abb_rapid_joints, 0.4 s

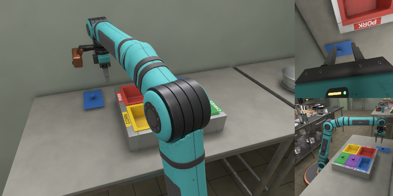R joints -10 13 77 -1 90 -78, 774 128 151, 0 -1 -100, -100 3 0, 46. Camera -59 189 585, 79 -25 -57, -31 -95 -1
MoveAbsJ [-10.3,12.6,77.0,-0.5,90.4,-78.0], vmax, fine, tool0;
g_MoveTo 46.2;

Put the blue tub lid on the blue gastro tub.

MoveAbsJ [-15.4,18.9,73.1,-0.2,87.8,-72.9], vmax, fine, tool0;
